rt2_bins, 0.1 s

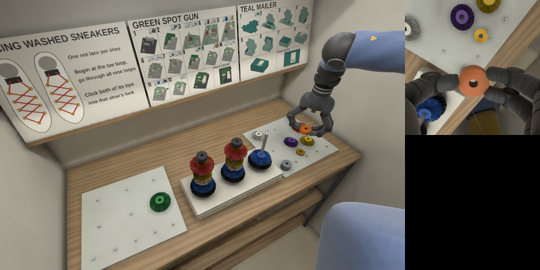R 729 -168 990, 1 -1 -100, -39 -92 1, 34, tips 0 -29 158, 15 27 160, -15 27 160. Base. Camera 65 141 1542, 72 13 -68, 15 -99 -2

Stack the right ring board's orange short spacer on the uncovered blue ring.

0 121 142 138 128 128 123 223 128 128 128 128 128 128 128 128 128 128 128 128
